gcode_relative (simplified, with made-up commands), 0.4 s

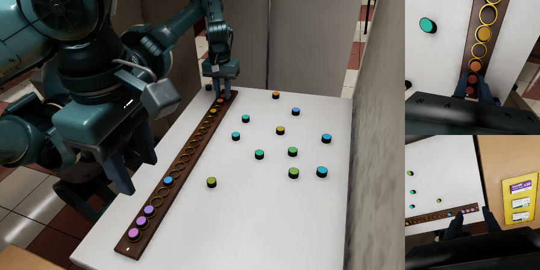R 400 -311 280, 0 0 -100, 0 -100 0, 44. L 287 254 34, 0 0 -100, -100 0 0, 22. Base. Camera 607 -492 532, -38 67 -63, 91 40 -12

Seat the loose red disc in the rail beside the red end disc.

T2 G91 G1 X-0.1 Y-0.1 Z0.5 A0.0 B0.0 C0.0 S37.4
